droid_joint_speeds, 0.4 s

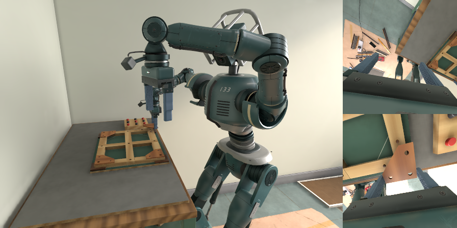R joints 69 115 -83 131 -92 75 32, 232 -455 73, 1 0 -100, -26 -97 0, 85. L joints 137 29 -124 68 -51 99 -151, 511 234 366, 0 0 -100, 0 -100 0, 110. Torso joints 381. Base. Camera 752 777 529, -44 -85 -28, -88 47 -1

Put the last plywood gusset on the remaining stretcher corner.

[-0.03, -0.15, -0.05, -0.01, -0.20, -0.19, 0.18, 0.31, 0.00, 0.00, 0.00, 0.00, 0.00, 0.00, 0.00, 0.00, 0.000, 0.000, 0.000, 0.000]
